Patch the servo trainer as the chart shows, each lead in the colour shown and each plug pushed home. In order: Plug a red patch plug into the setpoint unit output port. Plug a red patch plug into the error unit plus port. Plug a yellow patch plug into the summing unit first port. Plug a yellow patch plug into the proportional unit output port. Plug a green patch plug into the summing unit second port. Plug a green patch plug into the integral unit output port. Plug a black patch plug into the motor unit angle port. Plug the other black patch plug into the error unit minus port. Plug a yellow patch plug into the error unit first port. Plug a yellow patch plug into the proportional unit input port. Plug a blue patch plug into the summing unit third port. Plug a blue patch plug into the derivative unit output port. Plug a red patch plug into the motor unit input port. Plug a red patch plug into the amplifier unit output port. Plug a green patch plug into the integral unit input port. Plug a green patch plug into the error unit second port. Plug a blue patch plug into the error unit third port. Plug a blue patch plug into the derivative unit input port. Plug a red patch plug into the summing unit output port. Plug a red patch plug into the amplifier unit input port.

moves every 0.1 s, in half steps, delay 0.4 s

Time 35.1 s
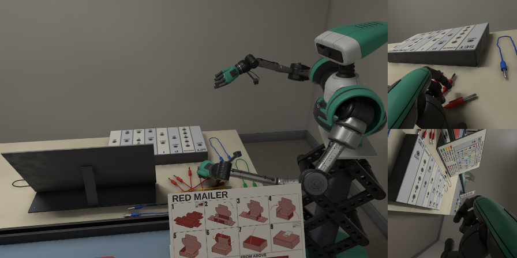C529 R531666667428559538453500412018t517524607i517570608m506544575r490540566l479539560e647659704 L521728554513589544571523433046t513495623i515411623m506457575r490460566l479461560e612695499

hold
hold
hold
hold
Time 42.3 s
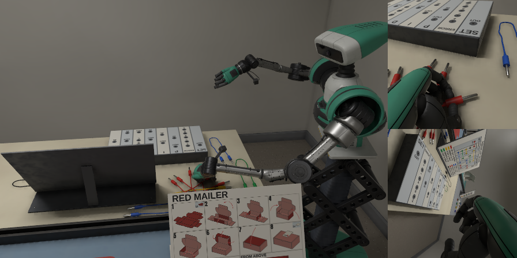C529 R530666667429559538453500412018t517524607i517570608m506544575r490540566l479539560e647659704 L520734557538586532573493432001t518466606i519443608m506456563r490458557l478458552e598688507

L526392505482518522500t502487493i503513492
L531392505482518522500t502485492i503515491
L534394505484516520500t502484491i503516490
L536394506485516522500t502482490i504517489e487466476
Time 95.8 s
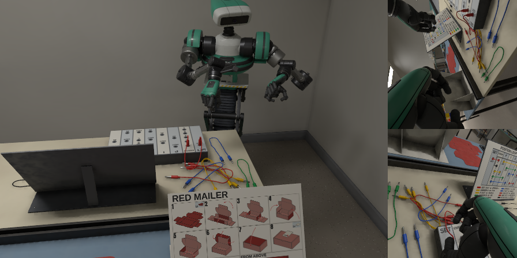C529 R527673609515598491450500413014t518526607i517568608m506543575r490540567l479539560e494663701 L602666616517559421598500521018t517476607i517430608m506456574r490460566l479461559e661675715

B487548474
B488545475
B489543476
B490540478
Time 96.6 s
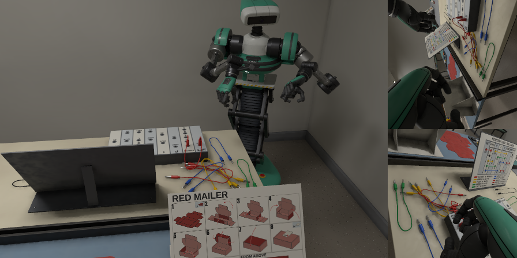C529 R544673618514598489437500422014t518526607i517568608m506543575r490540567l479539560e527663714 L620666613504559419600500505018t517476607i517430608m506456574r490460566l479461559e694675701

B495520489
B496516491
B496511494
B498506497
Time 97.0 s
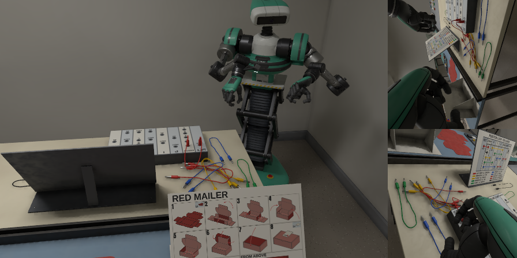C529 R551673620513598488433500426014t518526607i517568608m506543575r490540567l479539560e538663718 L626666611500559419600500499018t517476607i517430608m506456574r490460566l479461559e705675695

B500503498
B503504497
L499500499500498500500 B506508495
B510513491
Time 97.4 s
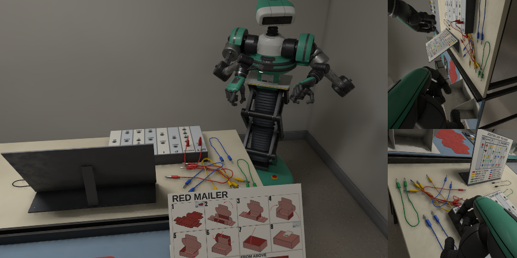C529 R554673621513598488431500428014t518526607i517568608m506543575r490540567l479539560e544663719 L629666610497559419600500497018t517476607i517430608m506456574r490460566l479461559e710675692

R504502496501500501500 B515518488
B519523485
B523527481
B526532478
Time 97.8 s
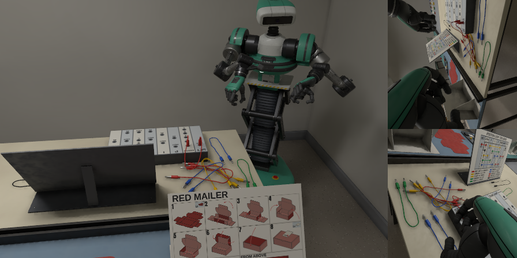C529 R553673620513598487430500429014t518526607i517568608m506543575r490540567l479539560e545663718 L628665609497559419600500496018t517476607i517430608m506456574r490460566l479461559e711675689

B529536476
B532539473
B536542470
B538545469
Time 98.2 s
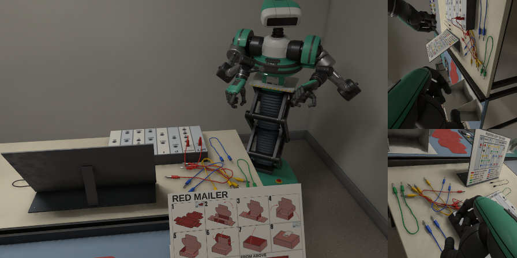C529 R553673613512598487427500432014t518526607i517568608m506543575r490540567l479539560e548662711 L627666598494559419600500492018t517476607i517430608m506456574r490460566l479461559e713675675

B540547468
L500502497 B541549466
B542550465
B543551465
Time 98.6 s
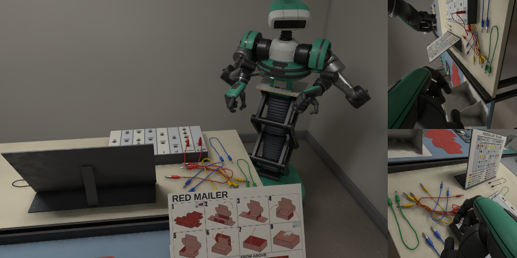C529 R550673600511598486422500438014t518526607i517568608m506543575r490540567l479539560e553662698 L623665579487559420599500484018t517476607i517430608m506456574r490460566l479461559e714675649

B543551465
L497500500 B543550465
B542549465
B541549466
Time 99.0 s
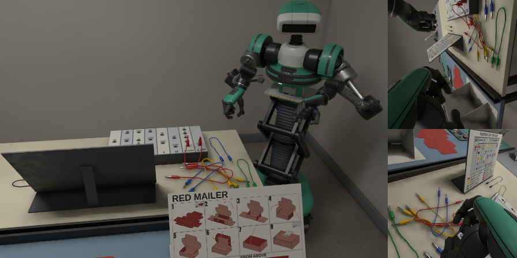C529 R545673583509599486416500446014t518526607i517568608m506543575r490540567l479539560e558662681 L615666555480559422597500475018t517476607i517430608m506456574r490460566l479461559e713675617

B539547468
R501498501 B537544470
B534541472
B532538474
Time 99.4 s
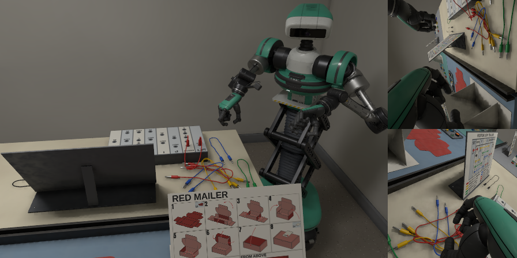C529 R538673567508599485411500455014t518526607i517568608m506543575r490540567l479539560e561662663 L605666532472559424594500465018t517476607i517430608m506456574r490460566l479461559e709675583

B529535476
B525531479
B521526482
B518521485
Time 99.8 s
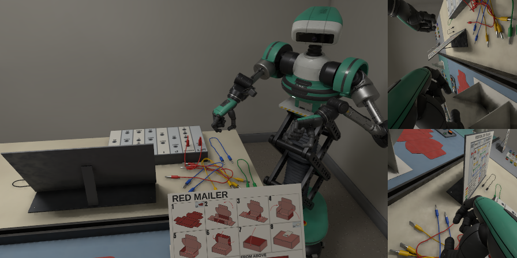C529 R530673552506599484407500464014t518526607i517568608m506543575r490540567l479539560e563662643 L593666510464559428590500456018t517476607i517430608m506456574r490460566l479461559e701675548

B514517488
B509512492
B505507496
hold
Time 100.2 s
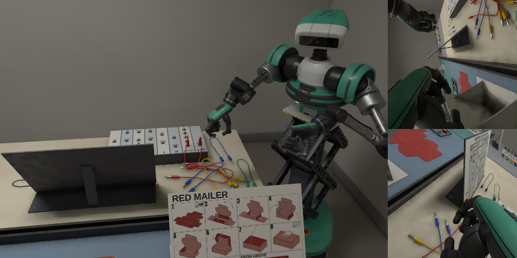C529 R525673544505599484405500469014t518526607i517568608m506543575r490540567l479539560e563662635 L586666499460559430587500451018t517476607i517430608m506456574r490460566l479461559e696675534

hold
hold
hold
hold
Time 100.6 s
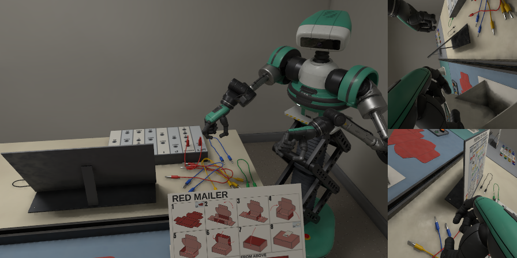C529 R522673541505599484404500472014t518526607i517568608m506543575r490540567l479539560e562662631 L582666494459559431586500449018t517476607i517430608m506456574r490460566l479461559e693675526

hold
hold
hold
R507508504497500500500t499495500i499505500
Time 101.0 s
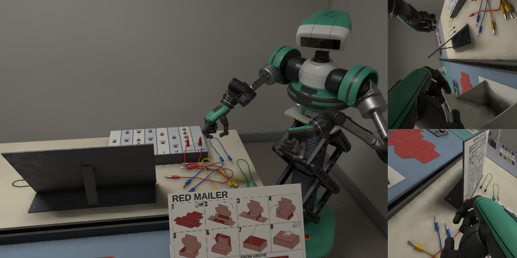C529 R522673541505599484404500472014t518526607i517568608m506543575r490540567l479539560e562662631 L582666495458559431586500449018t517476607i517430608m506456574r490460566l479461559e693675526

R514520508496500499500t498491500i499511500
R524534512494502497500t497486507i498515508e494534533
R532544516491502497500t498485514i498516516e488536541
R533550517490502496500t499488514e487536548
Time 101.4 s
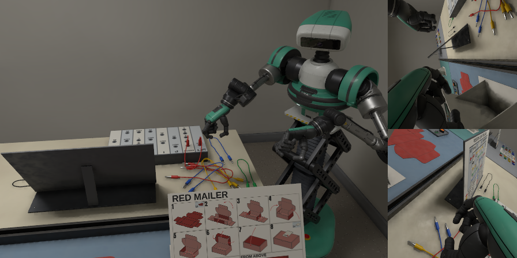C529 R522673541505599484404500472014t518526607i517568608m506543575r490540567l479539560e562662631 L582666495458559431586500449018t517476607i517430608m506456574r490460566l479461559e693675526

R533550517490500496500i500504506e491536547
R532550516490500496500e501540542
R530552515490502496500
R526554513489502497500t500499500
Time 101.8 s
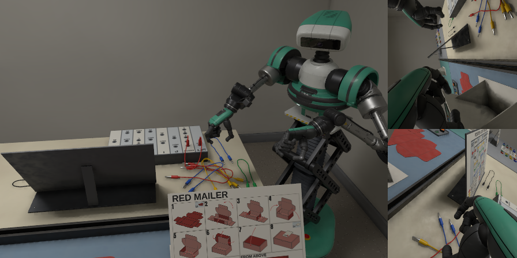C529 R527679543506598479404500472037t515512615i515585618m506543575r490540567l479539560e561669637 L582666494458559431586500448018t517476607i517430608m506456574r490460566l479461559e693675526

R524556512489502497500
R522556512489500495500e524548533
R519556509487502496500
R516558509487502496500
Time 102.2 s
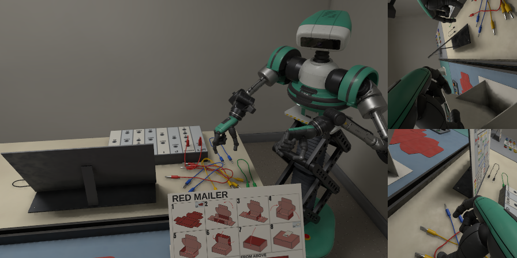C529 R535692547508595470404500473046t515505623i515589624m506543575r490540567l479539560e562680648 L582666495458559431586500449018t517476607i517430608m506456574r490460566l479461559e693675526

R514560508487502496500
R511560505487502496500
R507560504489502497500
R503548503490502499500
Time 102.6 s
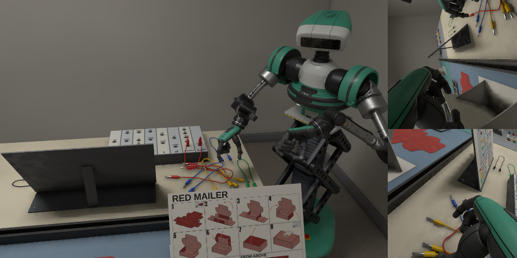C529 R539702548510592463403500474047t515504623i515589624m506543575r490540567l479539560e565687653 L582666495458559431586500449018t517476607i517430608m506456574r490460566l479461559e693675526

R504536501491500497500
R501518501
hold
hold
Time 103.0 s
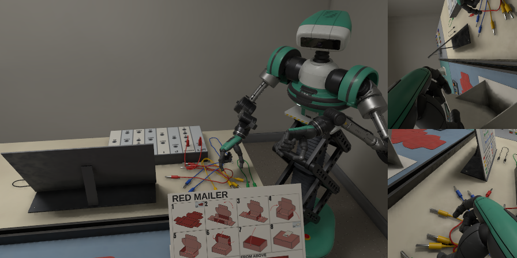C529 R541715549511588455403500476047t515504623i515589624m506543575r490540567l479539560e570694660 L582666495458559431586500449018t517476607i517430608m506456574r490460566l479461559e693675526

hold
R491504495502500504500
R483508489505498510500
R471514484506496514500e487486485
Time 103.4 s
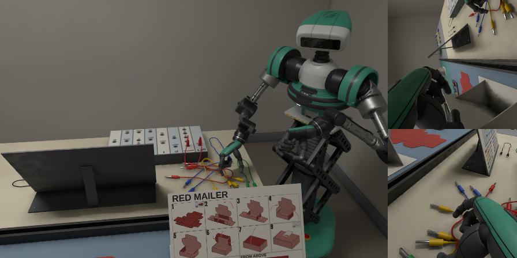C529 R541720549512587451403500476047t515504623i515589624m506543575r490540567l479539560e572696662 L582666495458559431586500449018t517476607i517430608m506456574r490460566l479461559e693675526

R461518480508494518500
R463522481506494517500
R471520484503496514500
R481518491502498510500
R490516496
